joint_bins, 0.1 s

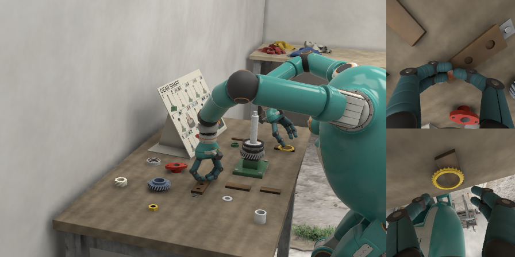R joints 86 81 -75 122 -64 87 -16, 285 -245 53, -57 9 -82, -28 -96 9, 79, tips 0 -49 145, 12 47 146, -12 47 146. L joints 121 59 -116 101 -78 56 106, 505 188 11, -1 1 -100, 68 73 0, 4, tips 0 13 130, 12 -6 130, -12 -11 131. Torso joints 409. Camera 60 1807 766, 28 -91 -32, -95 -30 3

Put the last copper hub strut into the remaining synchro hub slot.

128 128 128 128 128 128 128 160 128 128 128 128 128 128 128 128 128 128 128 128 128 128 129 128 0 128 128 128 128 128 128 128 128 128 128
